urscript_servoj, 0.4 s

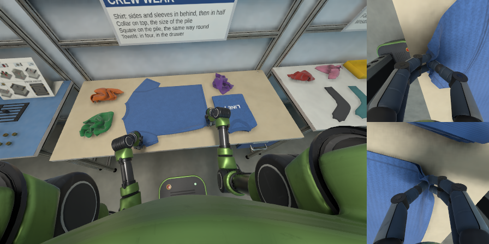R joints 6 0 103 18 -67 152, 527 -238 835, 0 0 -100, -94 -34 0, 0, tips 0 -7 146, 12 9 146, -12 8 147. L joints 12 -19 120 18 -66 152, 403 255 834, 0 0 -100, 97 -26 0, 0, tips 0 9 145, 12 -2 147, -12 -1 145. Torso joints 650. Base. Head -6 60. Camera 99 -7 1639, 49 -5 -87, -10 -100 0
servoj([0.1079, 0.0025, 1.7973, 0.3095, -1.1667, 2.6590]) # right
rq_move(255) # right
set_thumb([0.000, -0.007, 0.146]) # right
set_index([0.012, 0.009, 0.146]) # right
set_middle([-0.012, 0.008, 0.147]) # right
servoj([0.2016, -0.3265, 2.1029, 0.3170, -1.1493, 2.6451]) # left
rq_move(255) # left
set_thumb([0.000, 0.009, 0.145]) # left
set_index([0.012, -0.002, 0.147]) # left
set_middle([-0.012, -0.001, 0.145]) # left
set_torso([0.650])
set_base([0.000, 0.000, 0.0000])
set_head([-0.0998, 1.0521])

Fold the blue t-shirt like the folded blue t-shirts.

servoj([0.1186, -0.0818, 1.8945, 0.3145, -1.1815, 2.6528]) # right
set_thumb([0.000, 0.029, 0.121]) # right
set_index([0.012, -0.018, 0.132]) # right
set_middle([-0.012, -0.021, 0.131]) # right
servoj([0.2283, -0.4172, 2.1758, 0.3361, -1.1407, 2.6111]) # left
set_thumb([0.000, -0.023, 0.124]) # left
set_index([0.012, 0.025, 0.129]) # left
set_middle([-0.012, 0.021, 0.131]) # left
set_base([0.000, 0.000, 0.0001])
set_head([-0.1017, 1.0520])
